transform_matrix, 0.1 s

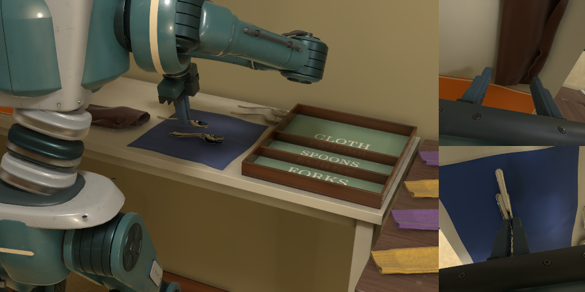R 378 -161 56, 23 -7 -97, 94 -25 24, 5. L 472 153 67, -1 0 -100, -98 21 1, 60. Base. Camera -992 -493 719, 87 16 -46, 18 -98 1
right matrix: 0.258 0.939 0.227 0.378 0.966 -0.248 -0.069 -0.161 -0.009 0.238 -0.971 0.056; gripper: 0.005
left matrix: -0.210 -0.978 -0.009 0.472 -0.978 0.210 -0.001 0.153 0.003 0.009 -1.000 0.067; gripper: 0.060
base: 0.000 0.000 0.000

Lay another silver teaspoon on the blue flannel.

right matrix: 0.257 0.941 0.218 0.357 0.966 -0.248 -0.068 -0.159 -0.010 0.229 -0.973 0.044
left matrix: -0.210 -0.978 -0.009 0.472 -0.978 0.210 0.000 0.153 0.002 0.009 -1.000 0.067
